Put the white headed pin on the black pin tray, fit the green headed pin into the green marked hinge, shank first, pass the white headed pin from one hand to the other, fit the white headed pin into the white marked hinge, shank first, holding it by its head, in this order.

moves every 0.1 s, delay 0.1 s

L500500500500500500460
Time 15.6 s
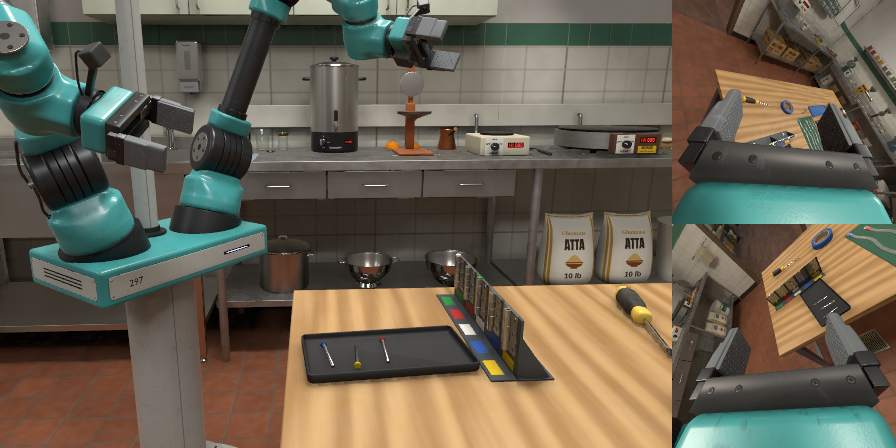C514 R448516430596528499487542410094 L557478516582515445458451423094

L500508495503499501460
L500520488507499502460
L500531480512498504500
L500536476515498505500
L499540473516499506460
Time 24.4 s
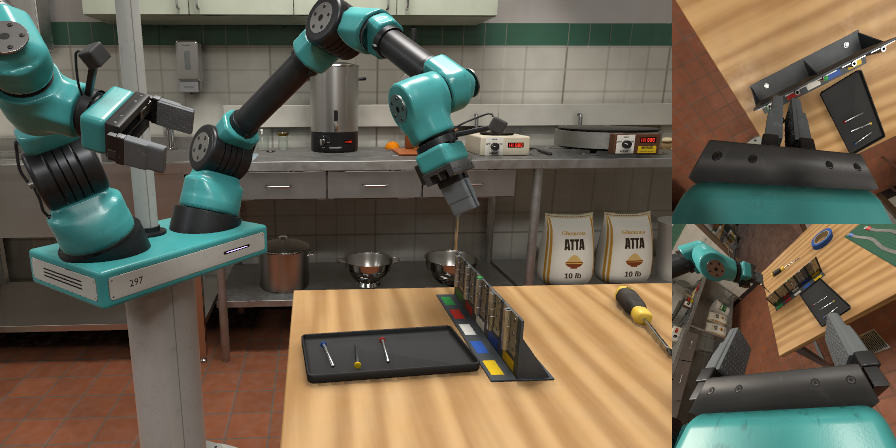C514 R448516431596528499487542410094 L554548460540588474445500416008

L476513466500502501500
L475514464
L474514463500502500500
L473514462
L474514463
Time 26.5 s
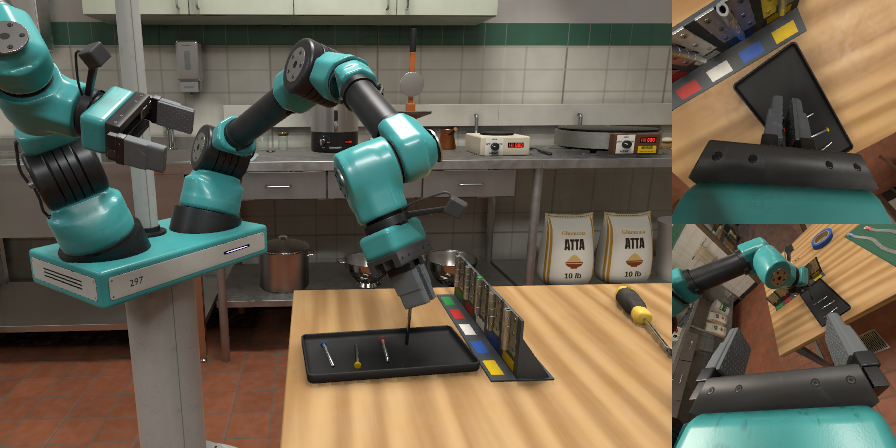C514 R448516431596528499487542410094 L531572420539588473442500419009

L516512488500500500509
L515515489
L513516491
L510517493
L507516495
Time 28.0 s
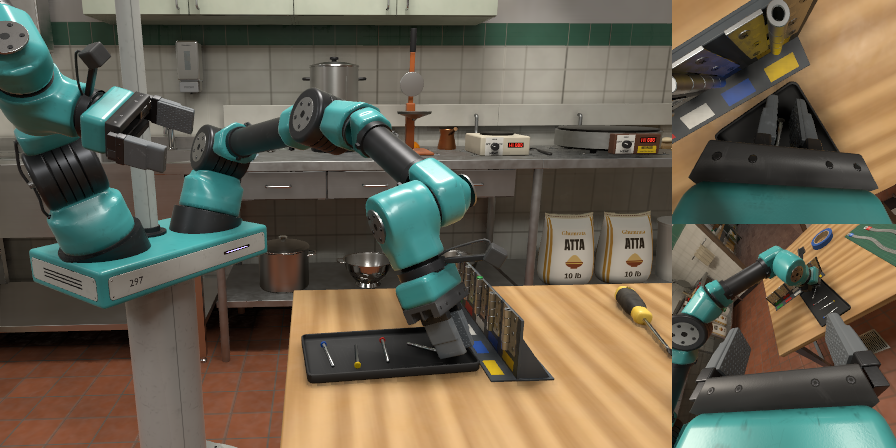C514 R448516430596528499487542410094 L542586413538588473442500419019

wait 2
L500493500
L500486501500500500511
L501480503
L502477507499500500500
L504468511498500499500
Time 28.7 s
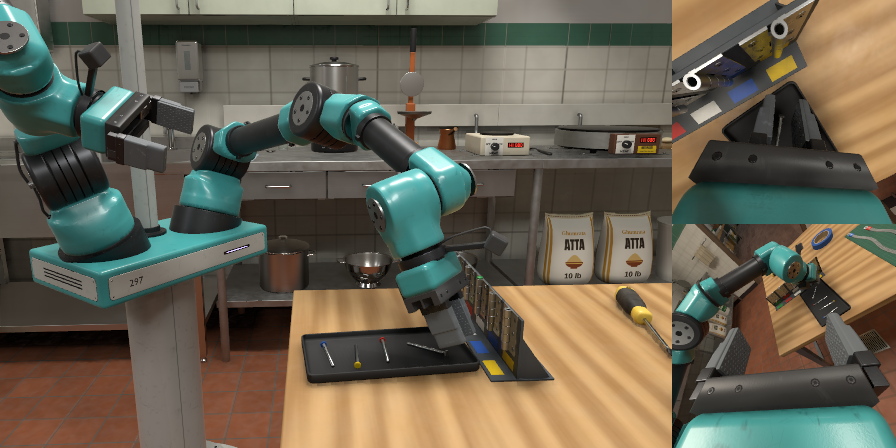C514 R448516430596528499487542410094 L542581413538588473442500419029

L505463515499499499500
L506464518499499499500
L507470522499499499500
L510477530501498500500
L511482535502497502500
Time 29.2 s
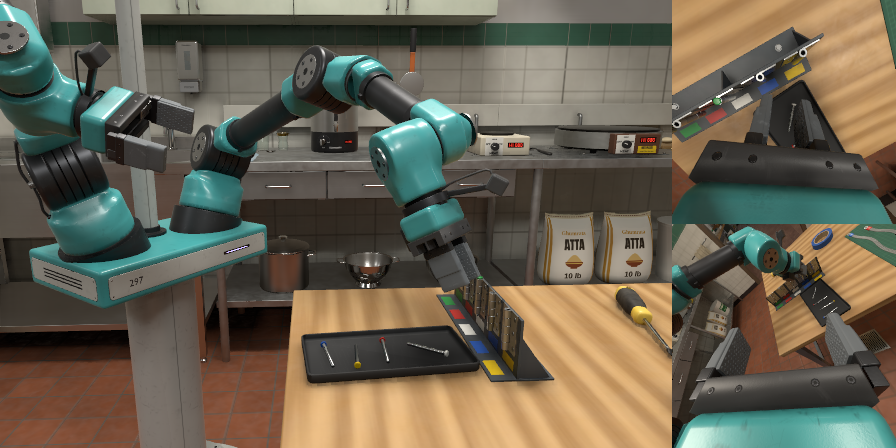C514 R448516430596528499487542410094 L545563422541587471443499418030

L510488532502497502500
L508492525
L504497513501499501500
hold
hold
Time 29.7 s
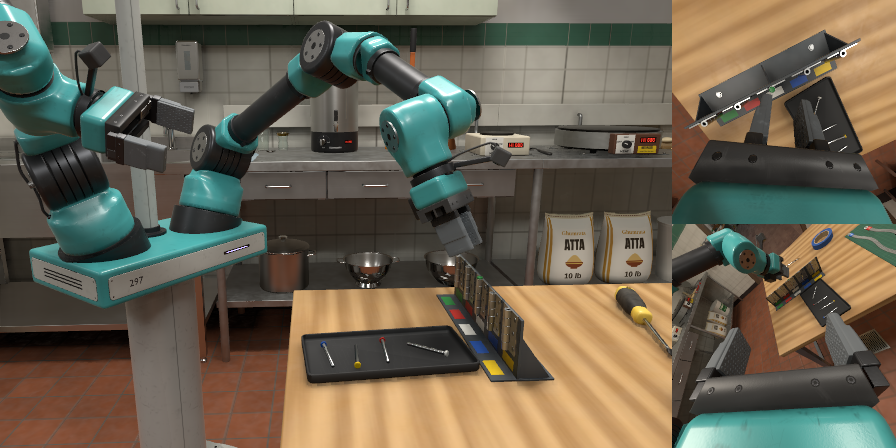C514 R448516431596528499487542410094 L549557437540588474446500416030

L500500500
hold
hold
L500500500
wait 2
L508505499500500500483
L516511498
L519514497
L518513497
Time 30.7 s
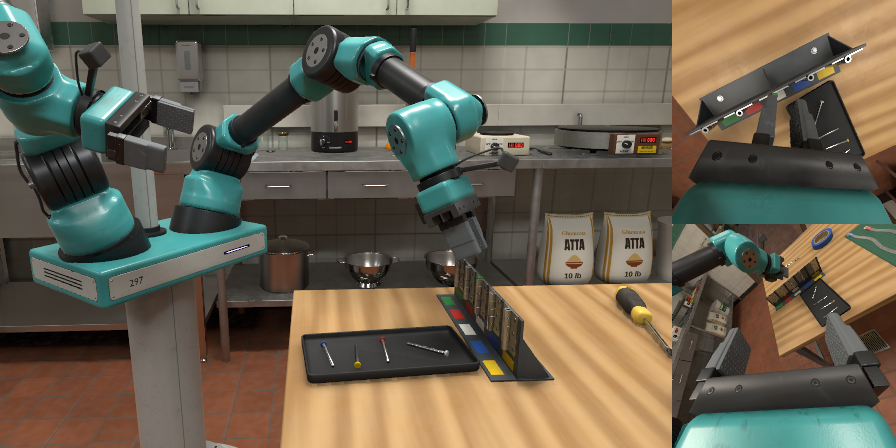C514 R448516430596528499487542410094 L553560436540588475446500416015

L514512498
L508510499
L502508499
L501507500
L500504500
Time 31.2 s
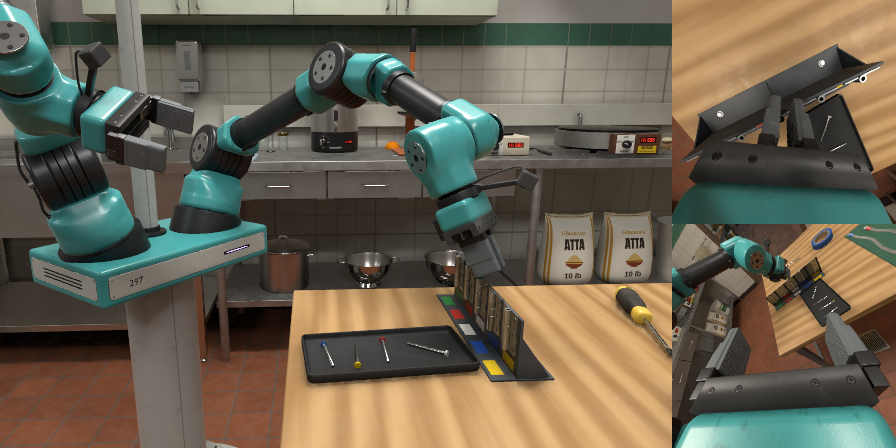C514 R448516430596528499487542410094 L559566435540588475446500416013

hold
hold
L500501500500500500487
hold
hold
hold
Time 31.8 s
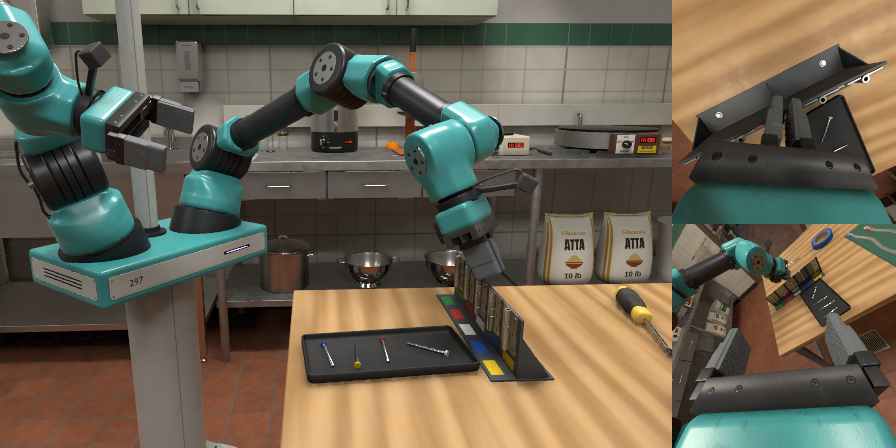C514 R448516430596528499487542410094 L559566435540588475447500416008

L500501500
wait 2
L500499500
L500496500
L500494500
L500495500
hold
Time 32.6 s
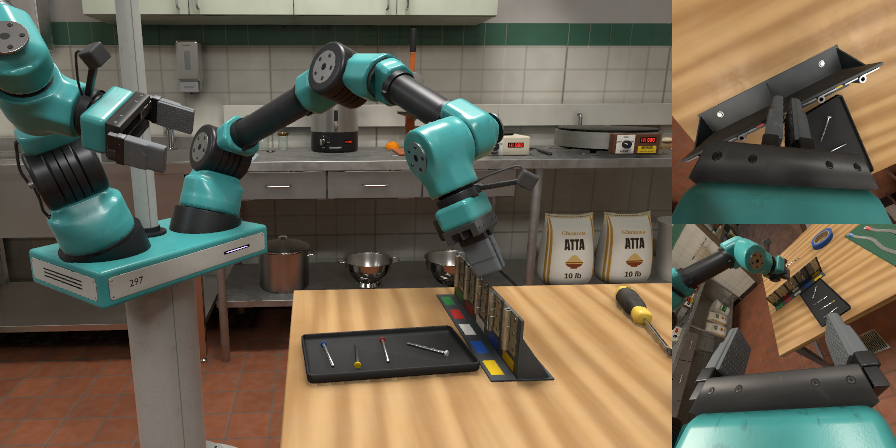C514 R448516430596528499487542410094 L559565435540588475446500416008

hold
hold
L500497500
L500495500
L500495500
L500496500
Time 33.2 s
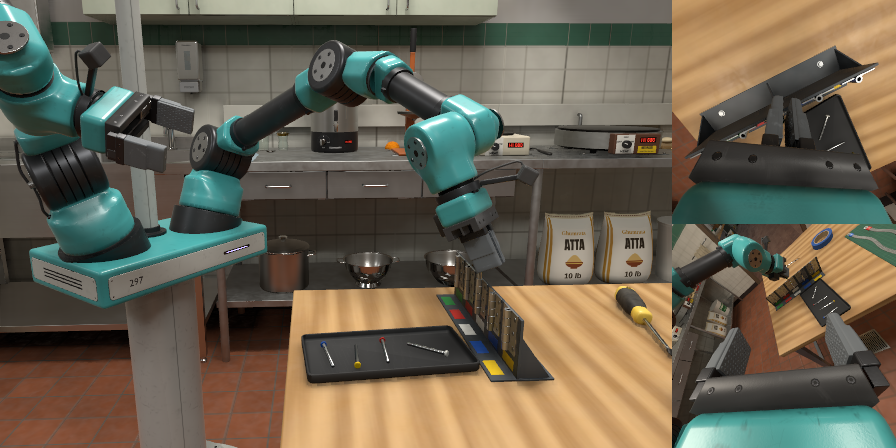C514 R448516430596528499487542410094 L559563435540588475447500415008

L500495500
L500495500
L500495500
L500495500
L500495500
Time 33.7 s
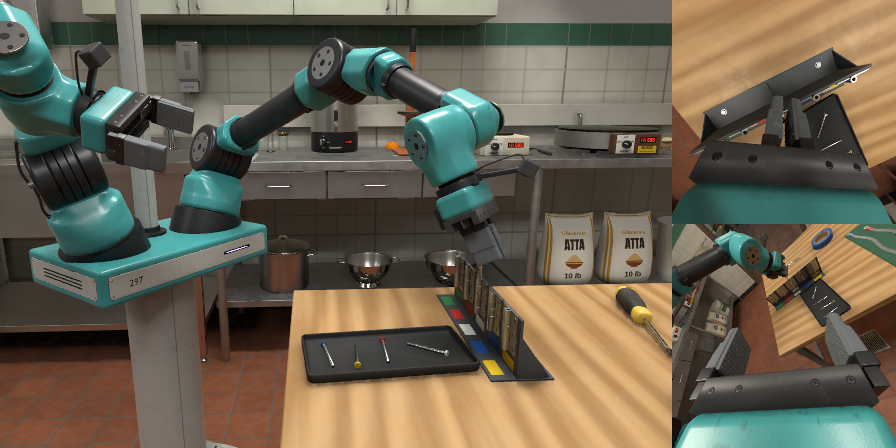C514 R448516430596528499487542410094 L559561435540588475447500415008

L500495500
L500495500
L500495500
hold
hold
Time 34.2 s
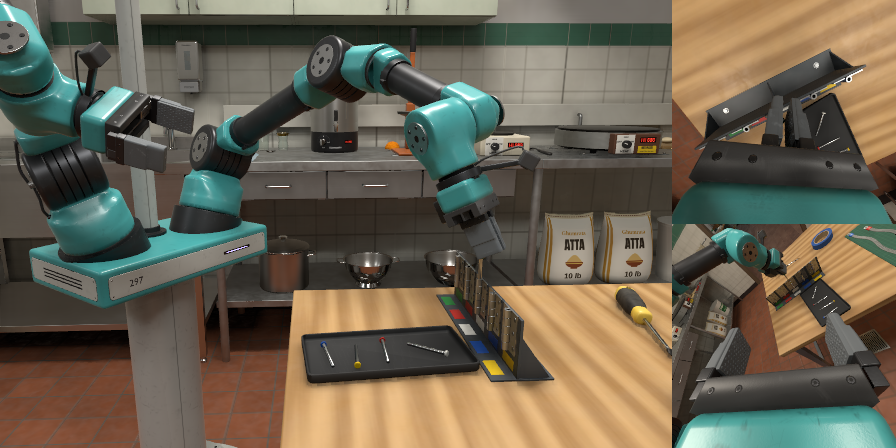C514 R448516430596528499487542410094 L559558435540588475447500415008

hold
L500498500
L500495500
L500494500
L500494500
L500494500
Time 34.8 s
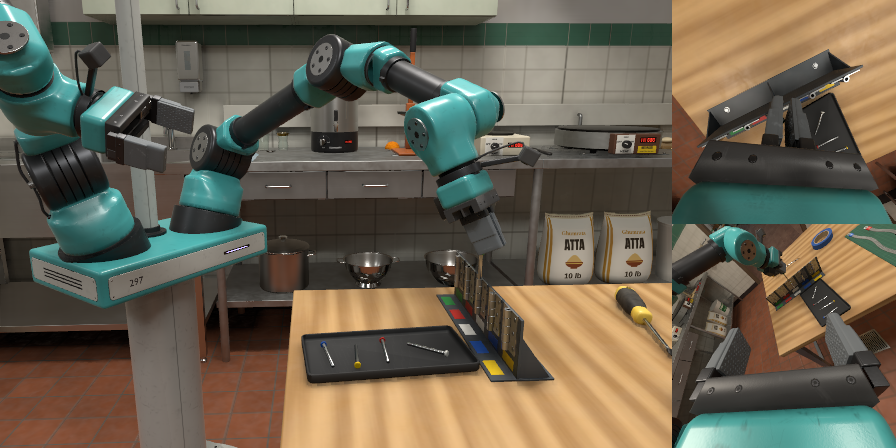C514 R448516430596528499487542410094 L559556435540588475447500416008

L500494500
L500495500
L500495500
L500495500
L500494500
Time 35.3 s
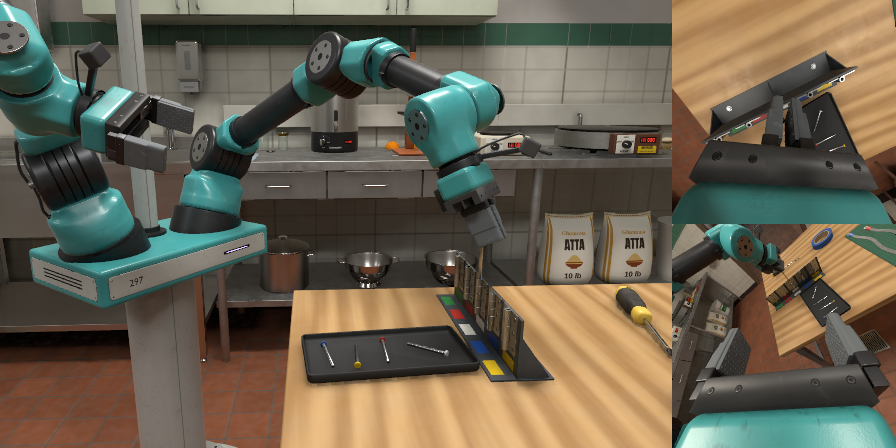C514 R448516430596528499487542410094 L559553435540588475447500415008

L500494499
L500494499
L500492500
L500490500
L500493500
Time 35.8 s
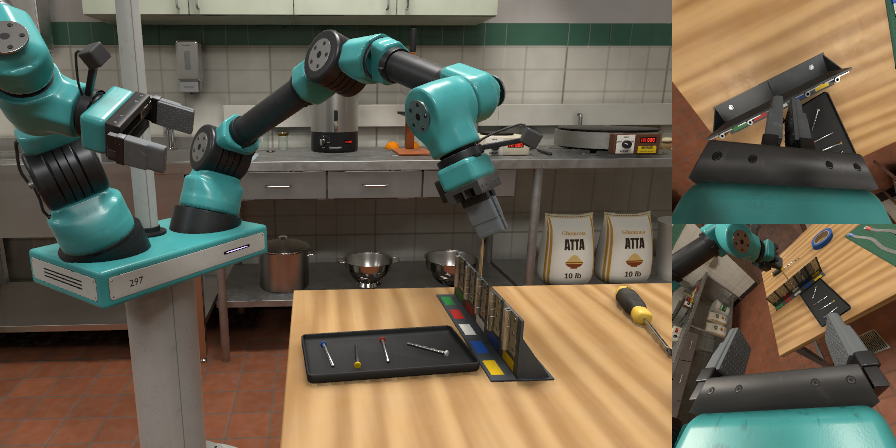C514 R448516430596528499487542410094 L559550435540588475447500415008

hold
hold
hold
L499498510
L499496521
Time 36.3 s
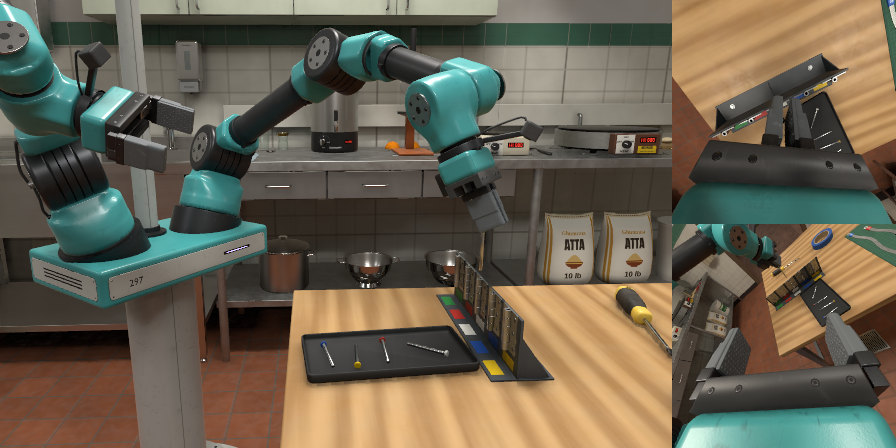C514 R448516430596528499487542410094 L559548436540588475447500416008

L500495533
L499497541
L499500544
L498504542
L499506535
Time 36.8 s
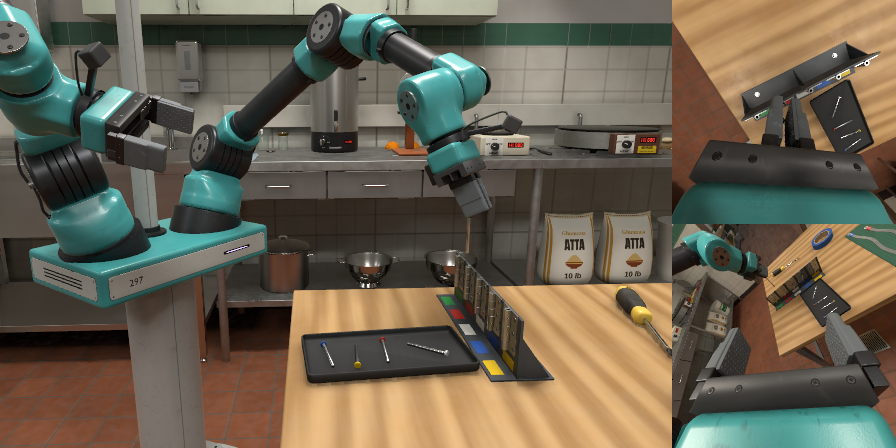C514 R448516430596528499487542410094 L558547455540588474446500416008

L499505527
L500503514
hold
hold
L500500500
L499501500
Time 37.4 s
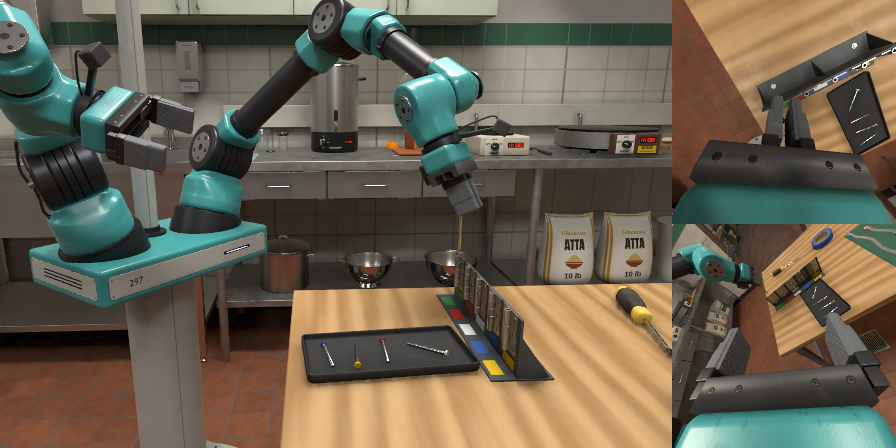C514 R448516430596528499487542410094 L558549465540588475447500416008

L499504500
L500507500
L500508500
L500506500
L500505500
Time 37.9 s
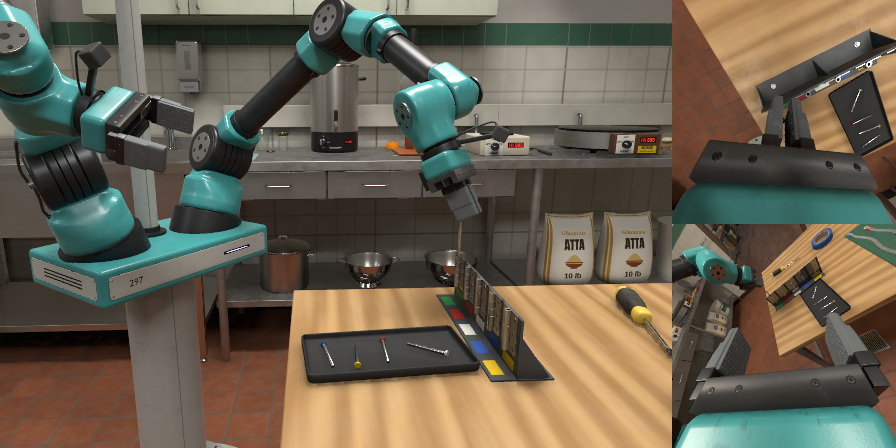C514 R448516430596528499487542410094 L557551465540588475447500415008

L500504500
hold
L500501500
hold
hold
L500505500
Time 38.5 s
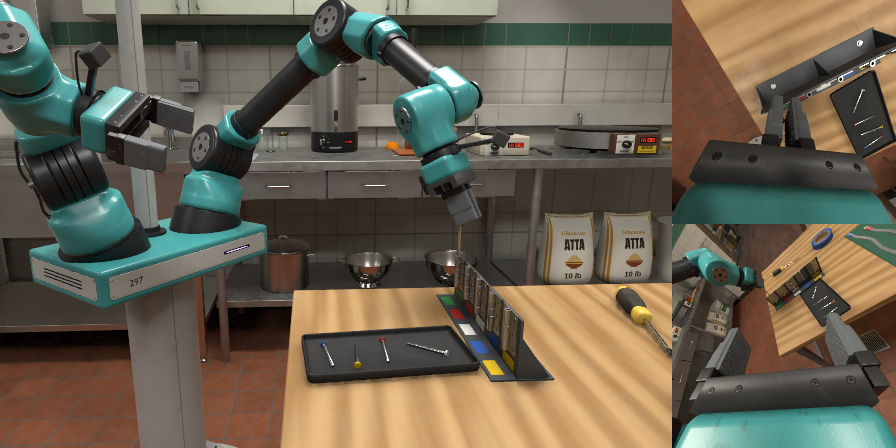C514 R448516430596528499487542410094 L557553465540588475447500416008

L500512500
L500515500
L500514500
L500514500
L500515500
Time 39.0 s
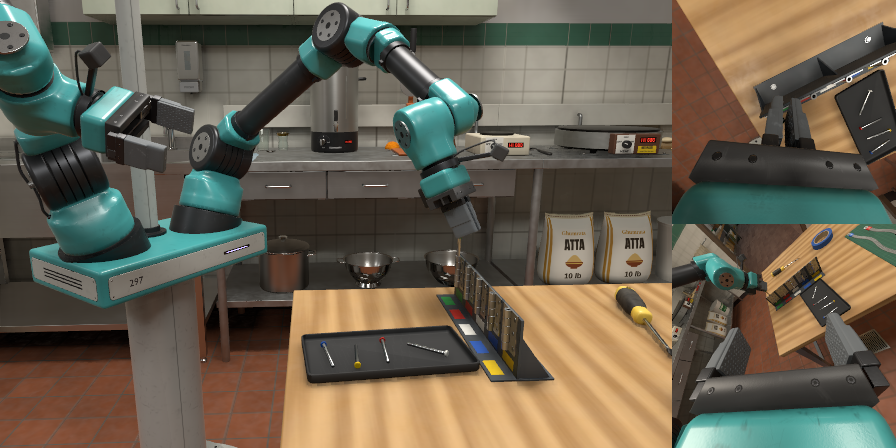C514 R448516431596528499487542410094 L557559465540588475446500416008

L500513500
L500511500
L500509500
L500508500
hold
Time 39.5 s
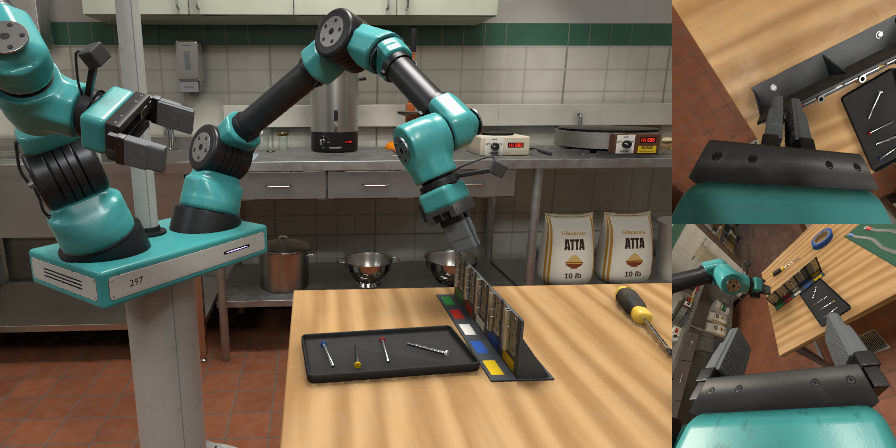C514 R448516430596528499487542410094 L557565465540588475446500416008

L500502500
hold
hold
L500499500500500500510
L500499499500500500507
hold
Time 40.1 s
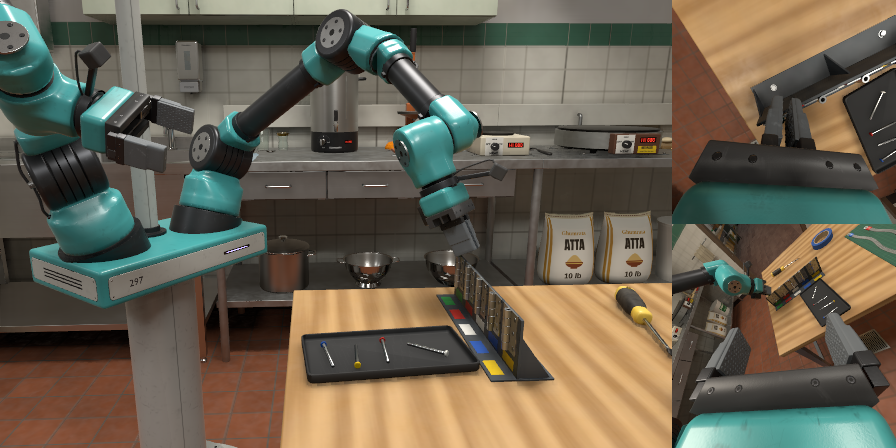C514 R448516430596528499487542410094 L557566465540588475447500416013

hold
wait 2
R508499501498502502460 L500493501
R517498501495505505460 L499487499500500500515
R525497502493507508460 L496486492499501498500
R530497502492508510460 L491490484498501497500
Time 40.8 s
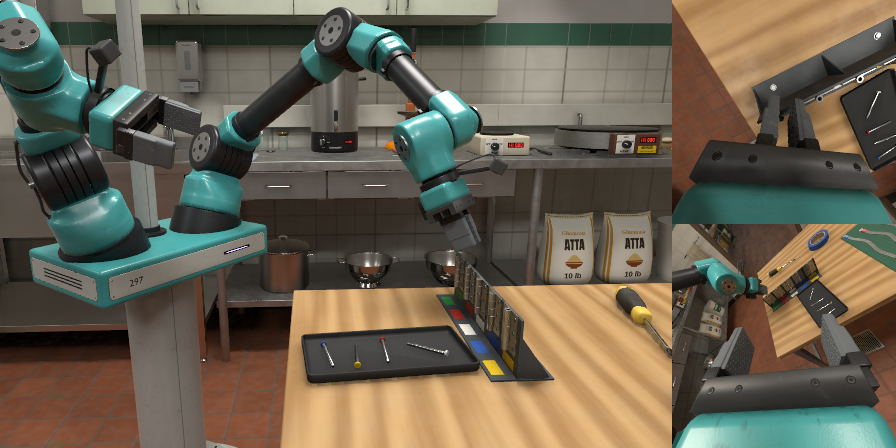C514 R452516431595532495482539410080 L557563464540588475447500415017

R532497502492508512460 L486498475498501498500
R531497502493508513462 L482508468499502498500
R533497503494508513500 L479515463
R531497503495507513500 L477516461499501498500
R526497502496506511500 L477517459499502498500
